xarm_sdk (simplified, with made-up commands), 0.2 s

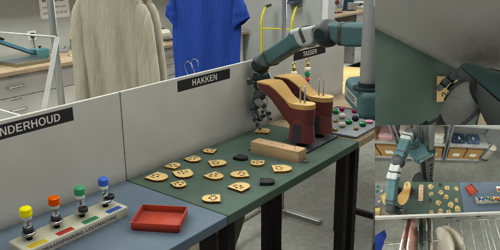R 509 438 858, -51 -37 -78, 63 45 -63, 47, tips 15 4 124, 15 89 125, 6 43 74. Base. Camera -1530 538 1440, 96 10 -28, 9 -99 -4
arm.set_servo_cartesian([509.3, 438.0, 858.1, -140.8, 0.3, 125.3])
arm.set_gripper_position(416)
arm.move_thumb(15.3, 4.3, 124.3)
arm.move_index(15.2, 89.0, 125.4)
arm.move_middle(6.2, 43.5, 74.4)
base.move(0.0, 0.0, 0.0)

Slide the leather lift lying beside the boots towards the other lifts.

arm.set_servo_cartesian([513.4, 434.1, 858.0, -140.1, 0.5, 123.8])
arm.set_gripper_position(417)
arm.move_thumb(15.4, 4.2, 124.3)
arm.move_index(15.2, 89.2, 125.3)
arm.move_middle(6.2, 43.5, 75.1)
base.move(0.2, 0.0, 0.0)
